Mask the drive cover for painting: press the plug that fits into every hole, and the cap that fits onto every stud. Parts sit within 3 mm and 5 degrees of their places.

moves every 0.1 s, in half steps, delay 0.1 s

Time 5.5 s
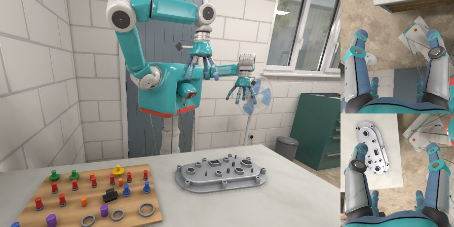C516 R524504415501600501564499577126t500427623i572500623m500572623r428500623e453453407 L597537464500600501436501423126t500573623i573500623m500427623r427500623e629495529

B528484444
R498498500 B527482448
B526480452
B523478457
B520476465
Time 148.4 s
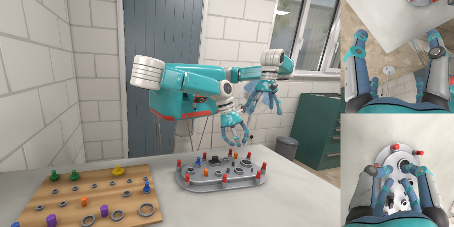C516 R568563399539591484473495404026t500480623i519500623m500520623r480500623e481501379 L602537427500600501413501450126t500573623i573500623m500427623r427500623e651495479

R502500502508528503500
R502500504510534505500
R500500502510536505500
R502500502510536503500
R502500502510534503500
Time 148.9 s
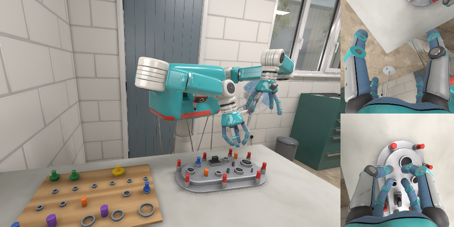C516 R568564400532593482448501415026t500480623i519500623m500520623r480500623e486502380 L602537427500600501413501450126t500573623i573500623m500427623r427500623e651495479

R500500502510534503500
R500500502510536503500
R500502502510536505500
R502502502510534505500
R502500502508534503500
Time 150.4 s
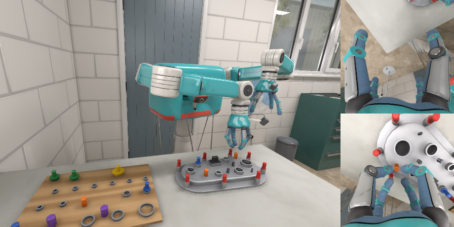C516 R569567400505600492400505498026t500480623i519500623m500520623r480500623e496507383 L602537427500600501413501450126t500573623i573500623m500427623r427500623e651495479

R500498500508530503500
R498498502508528503500
R500498502506524502500
R500498502506520502500
R500498502506516502500
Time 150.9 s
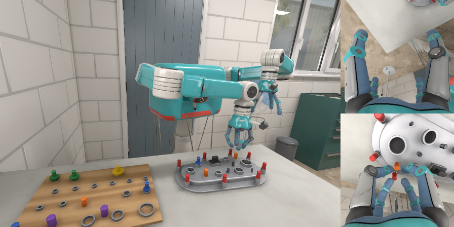C516 R569567400501600498403502525026t500480623i519500623m500520623r480500623e497509383 L602537427500600501413501450126t500573623i573500623m500427623r427500623e651495479

R498498500504514500500
R498498500502512500500
hold
R500498502500504500500
Re500492500
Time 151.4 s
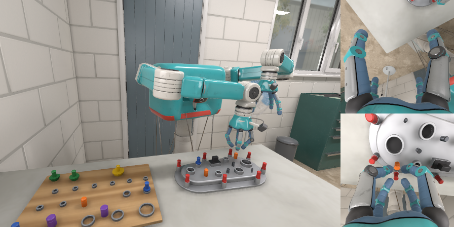C516 R569567400500600500406500534026t500480623i519500623m500520623r480500623e497509383 L602537427500600501413501450126t500573623i573500623m500427623r427500623e651495479

R498498502
hold
hold
R500506500
R500516500
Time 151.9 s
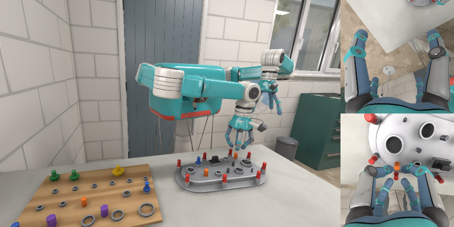C516 R569568400500600500406500535026t500480623i519500623m500520623r480500623e497508383 L602537427500600501413501450126t500573623i573500623m500427623r427500623e651495479

R500522502
R498524502t500504500i496500500m500496500r504500500
R498522502t500505500i495500500m500495500r505500500
R500516502t500505500i495500500m500495500r505500500
R500510502t500505500i494500500m500495500r506500500
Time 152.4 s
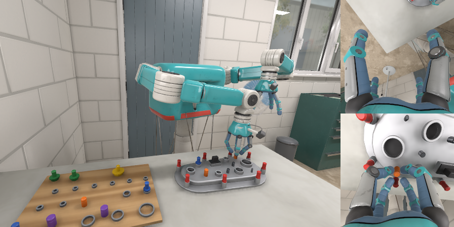C516 R569574399500600501406500535018t500485623i516500623m500516623r484500623e497512384 L602537427500600501413501450126t500573623i573500623m500427623r427500623e651495479

R500506502t500505500i494500500m500495500r506500500
Rt500505500i494500500m500494500r506500500
Rt500505500i494500500m500494500r506500500
Rt500506496i490500494m500490494r510500494
Rt500518488i473500480m500474481r527500481
Rt500527477i462500463m500463464r538500464
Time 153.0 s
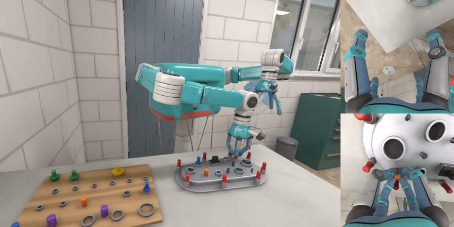C516 R569575400500600501406500535009t500489623i511500624m500512624r489500624e498512384 L602537427500600501413501450126t500573623i573500623m500427623r427500623e651495479

Rt500529476i461500460m500461462r539500461
Ri462500461m500462463
Rt500527477i462500462
hold
R498498500502500502500
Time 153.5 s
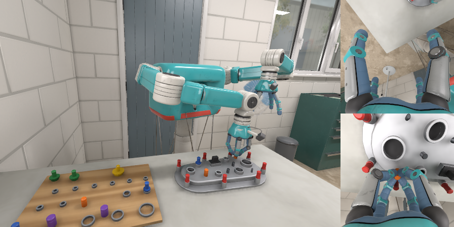C516 R569575400500600501406500535006t500491622i510500623m500511622r490500623e498512384 L602537427500600501413501450126t500573623i573500623m500427623r427500623e651495479

R498502500504500502500
R498508500
R496512502
R494520502500500502500
R494528502
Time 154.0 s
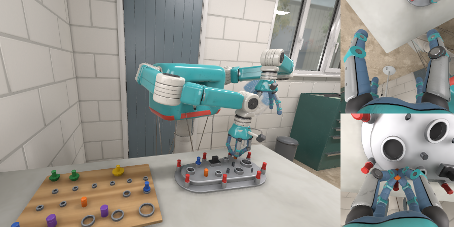C516 R569576399500600502406499535006t500491622i510500622m500511622r490500622e498513384 L602536427501600500413501450126t500573623i573500623m500427623r427500623e651495479

R494528502
hold
R492526499
hold
Rt500521485i468500474m500469475r532500474
R494518500t500508495i487500493m500488493r513500493
R496512500502500502500t500499500i501500500m500501500r499500500
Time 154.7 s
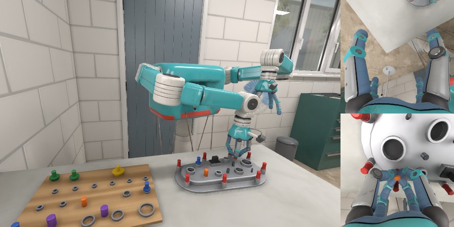C516 R569576400500600502406499535007t500490622i510500622m500511622r489500623e498513384 L602537428500600500413501450126t500573623i573500623m500427623r427500623e651495479

R496506500t500498500i502500500m500502500r499500500
R498500500500500500500t500497500i503500500m500503500r498500500
R498498500t500496500i503500500m500503500r497500500
R498496502t500491500i510500500m500509500r491500499
R498494502t500492501m500508501r490500500
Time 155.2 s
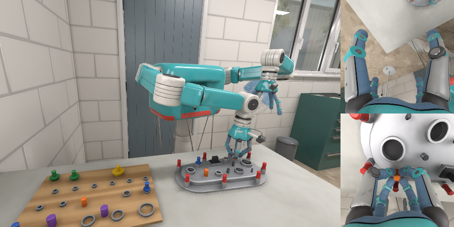C516 R569576399499600503406498535018t500484622i515500623m500516622r485500623e498513384 L602537427500600501413501450126t500573623i573500623m500427623r427500623e651495479

R500490502r493500500
R500480500i503500501r497500501
R498470500m500501500
R482458495
R463452485m500499500
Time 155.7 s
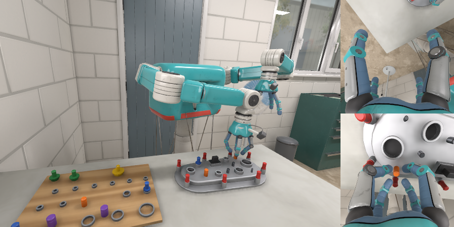C516 R567571399499600502406499535029t500479623i521500623m500522623r478500623e496510383 L602537427500600501413501450126t500573623i573500623m500427623r427500623e651495479

R434462469t500506498i490500496m500490496r510500496
R411476460t500501500i499500500m500498500r502500500
R399488455t500508497i487500495m500488495r513500495
R397496453t500498502i503500502m500504502r497500502
R397498453t500498501
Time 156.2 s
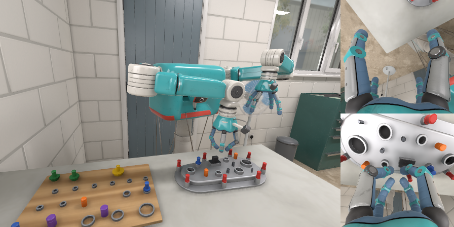C516 R545565387500600502406499535016t500484621i513500621m500514620r486500621e472506379 L602537427500600501413501450126t500573623i573500623m500427623r427500623e651495479

R397498453t500496502
R395498453i504500501m500503501r497500501
R395496455
R397496455498500500500
R397498455
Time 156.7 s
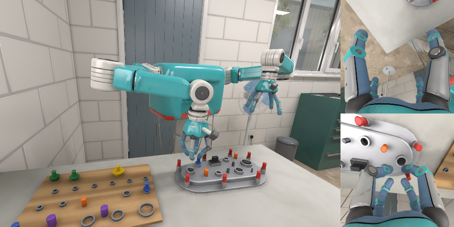C516 R517565374500600502406500535026t500480623i520500623m500520623r480500623e445503383 L602537427500600501413501450126t500573623i573500623m500427623r427500623e651495479

R397498453
R397496453
R397496453
R395498453
R397498453
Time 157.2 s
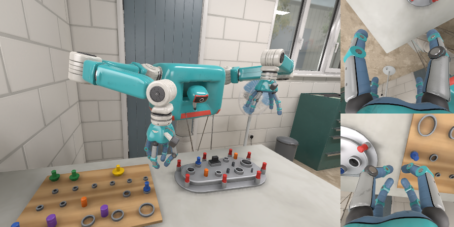C516 R490565360501600502406500535026t500480623i520500623m500520623r480500623e425499393 L602537427500600501413501450126t500573623i573500623m500427623r427500623e651495479

R397496455
R397496455498500500500e466480532
R397498453
R397502453
R401508457
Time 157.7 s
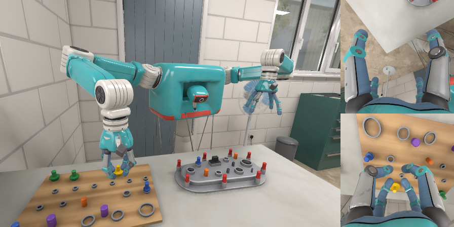C516 R462566346501600501406501535026t500480623i520500623m500520623r480500623e416495401 L602537427500600500413501450126t500573623i573500623m500427623r427500623e651495479

R414518464
R434524471
R461524483
R482520495
R494512500
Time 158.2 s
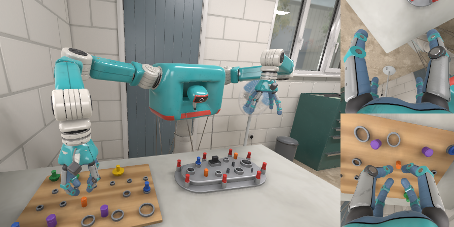C516 R448572339501600501406501535026t500480623i520500623m500520623r480500623e415497401 L602537427500600501413501450126t500573623i573500623m500427623r427500623e651495479

hold
hold
hold
R502506502
R500514500
R500522500
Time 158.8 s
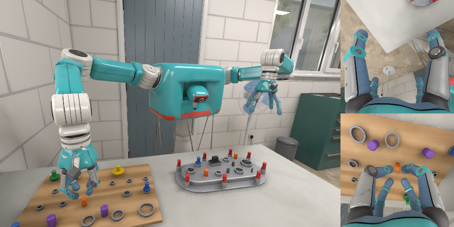C516 R448575339501600501406501535026t500480623i520500623m500520623r480500623e416498401 L602537427500600500413501450126t500573623i573500623m500427623r427500623e651495479

R500522500t500504500i495500500m500496500r505500500
R500520502t500505500i494500500m500495500
R500516502498500500500t500505500r506500500
R500510502t500505500i494500500m500495500r506500500
R500506502t500505500i494500500m500495500r506500500
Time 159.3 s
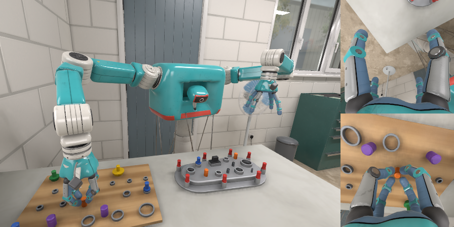C516 R448580339501600500406501535016t500486623i515500624m500515623r486500624e416500400 L602537427500600501413501450126t500573623i573500623m500427623r427500623e651495479

Rt500505500i494500500m500495500r506500500
Rt500505500m500495500
Rt500506496i489500494m500491495r510500494
R498496502t500517488i473500480m500474481r527500480
R498486500t500527478i462500463m500463465r538500464
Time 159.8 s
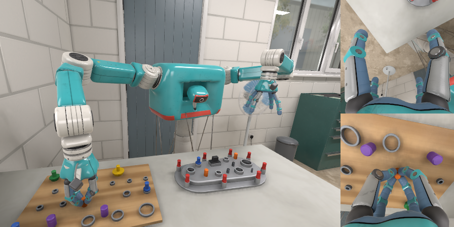C516 R448580339501600500406501535008t500490623i511500624m500511623r489500623e416500400 L602537427500600501413501450126t500573623i573500623m500427623r427500623e651495479

R502470500t500529476i460500459m500461462r540500460
R512446505t500528477i461500461m500462463
R525430510500502500500r539500461
R553432516
R581446521500502500500
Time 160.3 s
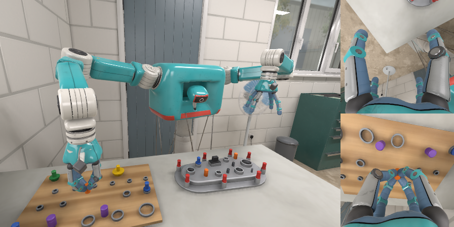C516 R454567341501600500407501536006t500491622i510500623m500511622r490500623e416496401 L602537427501600501413501450126t500573623i573500623m500427623r427500623e651495479

R600468529502504500500e523494480
R608486531502506500500
R610496531500506498500
R610498531500506498500
R608498531500508500500
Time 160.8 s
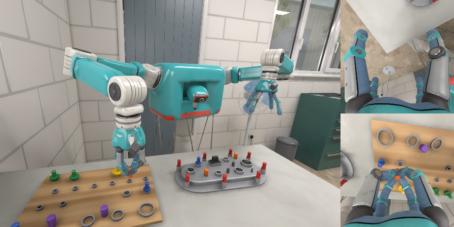C516 R482563349501600501408501540006t500491622i510500623m500511622r490500623e424497394 L602537427501600501413501450126t500573623i573500623m500427623r427500623e651495479

R608498531502508500500
R608498531502506500500
R608498531500506498500e573508463
R610498531500508498500e579508465
R608498531500508500500
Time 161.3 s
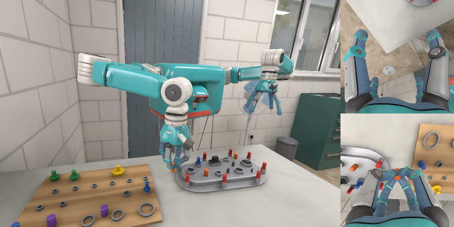C516 R511563358501600502411500546006t500491622i510500623m500511622r490500623e443501384 L602537427500600501413501450126t500573623i573500623m500427623r427500623e651495479

R608498531500506500500
R608498531500506500500
R608496531500506500500
R608498533500508500500
R608498533500508498500
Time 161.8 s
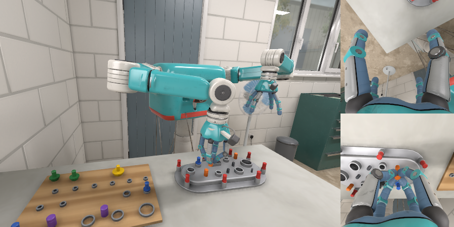C516 R541563367500600502415499552006t500491622i510500623m500511622r490500623e468505379 L602537427501600501413501450126t500573623i573500623m500427623r427500623e651495479

R608498531500506498500
R606498531500506500500
R604498531500506500500
R590504528
R573510523500504498500
